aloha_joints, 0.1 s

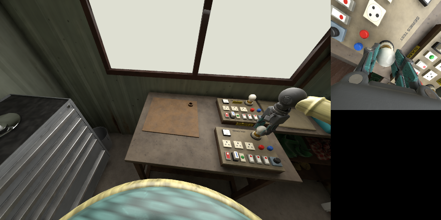R joints 101 75 73 113 90 83 -73, 637 -459 122, 0 0 -100, 94 34 0, 42. Torso joints 642. Base. Camera 130 13 693, 70 12 -71, 17 -99 0
[1.768, 1.317, 1.269, 1.970, 1.572, 1.446, -1.268, 0.37, 0.642, 0.000, 0.000, 0.000]

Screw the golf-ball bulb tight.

[1.782, 1.315, 1.252, 1.971, 1.572, 1.442, -0.829, 0.33, 0.642, 0.000, 0.000, 0.000]
